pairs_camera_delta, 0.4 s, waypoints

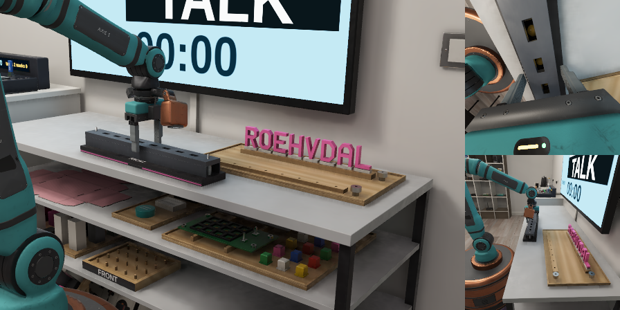R -232 -27 1498, -2 97 25, 63 -18 75, 70. Base. Camera 416, 3 -97 -25

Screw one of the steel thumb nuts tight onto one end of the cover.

position x=+46 y=-28 z=-30 rotation rx=+0.3 ry=-11.4 rz=-2.9 grip=-1 | base forward=+0 left=+0 turn_left=+0.0
